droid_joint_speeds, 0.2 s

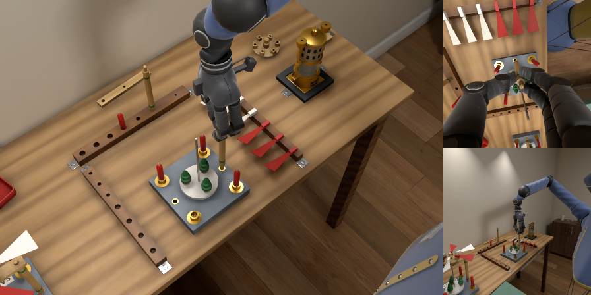R joints 132 22 -114 114 -65 37 25, 624 -3 1039, -8 4 -100, -92 39 9, 1, tips 0 -12 177, 15 12 178, -15 11 178. Torso joints 554. Base. Camera 192 506 1972, 35 -42 -84, -76 -64 0

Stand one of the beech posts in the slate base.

[-0.02, 0.01, -0.02, -0.01, 0.00, -0.02, -0.03, 1.00, 0.000, 0.000, 0.000, 0.000, 0.000, 0.000, 0.000, 0.000, 0.000, 0.000, 0.000, 0.000, 0.00]
